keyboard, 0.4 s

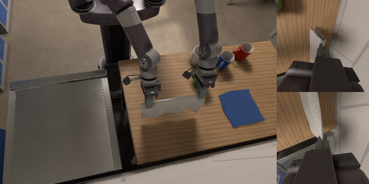R 100 755 260, 9 88 -47, 18 -48 -86, 6. L 336 743 307, 13 87 -47, 10 -49 -87, 3. Camera 987, 7 92 39, 100 -7 0

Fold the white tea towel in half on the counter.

R> a1 r1 s1 i1 e1 j2 x3 L> d2 r1 i3 q1 l2 z3
